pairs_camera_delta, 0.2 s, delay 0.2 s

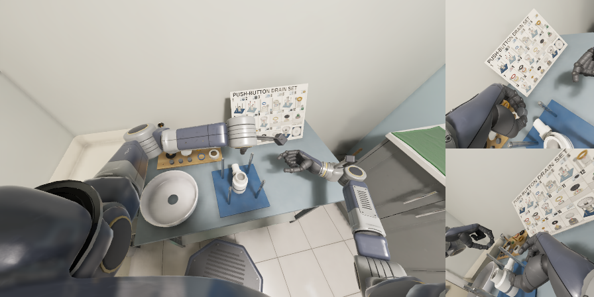R 245 61 601, -97 25 -2, -21 -77 61, 27, tips 15 17 124, 15 76 125, 6 44 74, -10 41 66, -21 39 60. L 76 4 575, 0 61 79, -15 78 -61, 12, tips 16 -35 122, 24 -63 125, 6 -62 124, -10 -42 56, -22 -41 51. Base. Head 13 52. Camera 665, 0 -62 -79

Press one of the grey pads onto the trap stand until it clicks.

R: position x=+0 y=+0 z=+0 grip=+1 thumb thumb_x=+0 thumb_y=+0 thumb_z=+0 index index_x=+1 index_y=+0 index_z=+0 middle middle_x=+0 middle_y=+0 middle_z=+1 ring ring_x=+0 ring_y=+0 ring_z=+0 little little_x=+0 little_y=+0 little_z=+0 | L: position x=+55 y=+62 z=-71 rotation rx=-0.1 ry=+2.1 rz=+3.1 grip=-12 thumb thumb_x=+2 thumb_y=-21 thumb_z=-8 index index_x=-2 index_y=+12 index_z=-4 middle middle_x=+0 middle_y=+10 middle_z=-4 ring ring_x=+0 ring_y=+0 ring_z=+0 little little_x=+0 little_y=+0 little_z=+0 | base forward=+0 left=+0 turn_left=+0.0
